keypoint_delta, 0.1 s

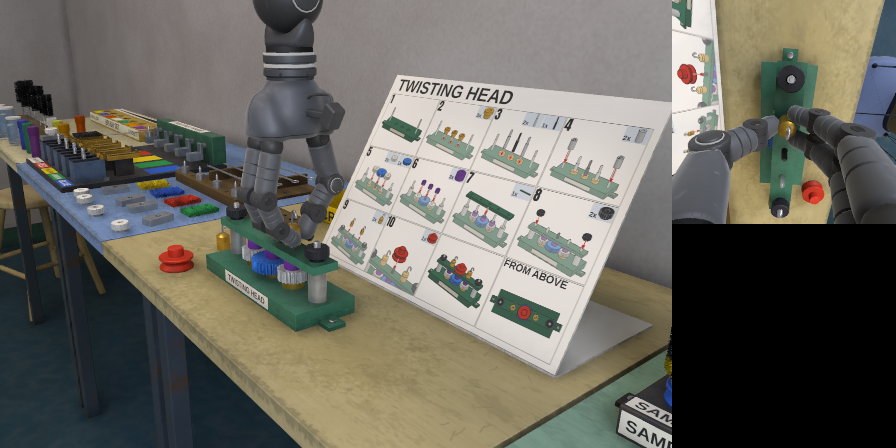R -49 235 705, 1 100 -1, -80 0 -60, 7, tips 0 -16 176, 15 13 177, -15 14 177. Base. Camera 334, 0 31 95, 100 0 0

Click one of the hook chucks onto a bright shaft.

R500500500494501495505501504t500512495i500491497m500490497 B500500500
